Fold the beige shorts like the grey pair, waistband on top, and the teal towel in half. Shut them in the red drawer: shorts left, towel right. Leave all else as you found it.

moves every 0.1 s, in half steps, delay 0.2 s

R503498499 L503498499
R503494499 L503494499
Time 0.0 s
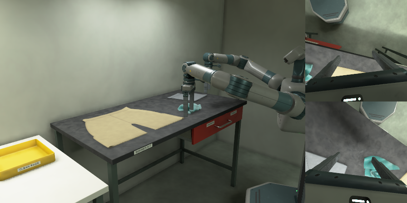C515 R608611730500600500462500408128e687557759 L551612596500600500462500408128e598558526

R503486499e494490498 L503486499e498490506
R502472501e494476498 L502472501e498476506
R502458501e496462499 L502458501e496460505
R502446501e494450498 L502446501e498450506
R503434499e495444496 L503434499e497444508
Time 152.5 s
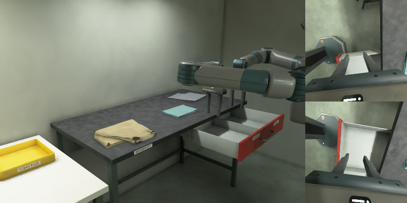C515 R630612619500600500430500571058e693536671 L585612585500600500430500571057e536539513

B535565500
B536566500
B537566500
B537567501
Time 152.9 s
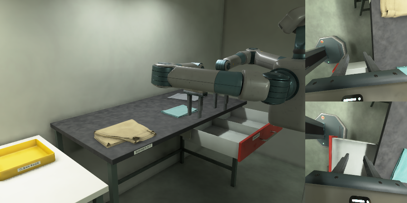C515 R598612610500600500430500571058e663536663 L553612576500600500430500571057e507539504

B536567500
B536566500
B536565500
B535564501
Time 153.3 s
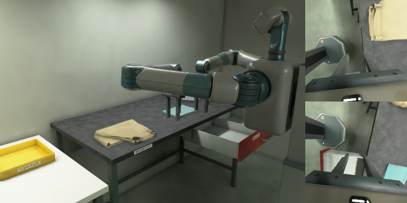C515 R567612601500600500430500571058e632536654 L522612567500600500430500571057e476539495

B533562500
B532559500
B531557500
B529554501
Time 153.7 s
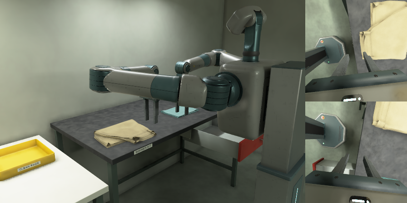C515 R537612593500600500430500571058e603536646 L492612558500600500430500571057e446539487

B527550500
B525546500
B523542500
B521538500
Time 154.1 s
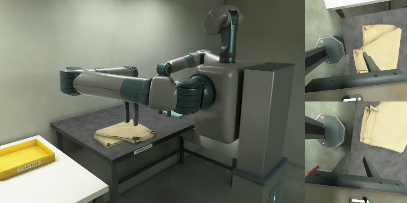C515 R512612585500600500430500571058e577536639 L467612551500600500430500571057e421539480

B518533500
B515528500
B512523500
B510517500
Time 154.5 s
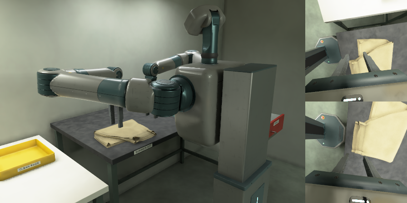C515 R494612580500600500430500571058e560536634 L449612546500600500430500571057e403539474

B507512500
B504507500
hold
hold
